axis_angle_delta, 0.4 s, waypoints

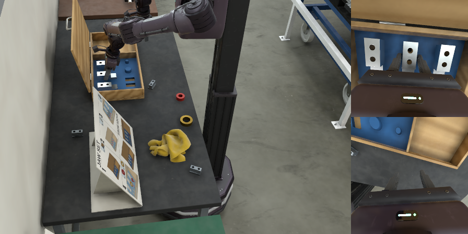R 271 -319 140, 0 1 -100, 42 -91 -1, 56. L 467 -124 39, 31 3 -95, 9 -100 -1, 43. Base. Camera 299 1536 1348, -9 -71 -70, -100 8 5

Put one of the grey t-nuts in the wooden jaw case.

right position: -0.5 3.4 -0.7; rotation: -0.05 0.02 1.00 5.3; gripper: 4.9
left position: -0.5 0.9 5.8; rotation: -0.91 0.25 -0.32 0.3; gripper: 4.9
base: 0.0 0.0 0.0
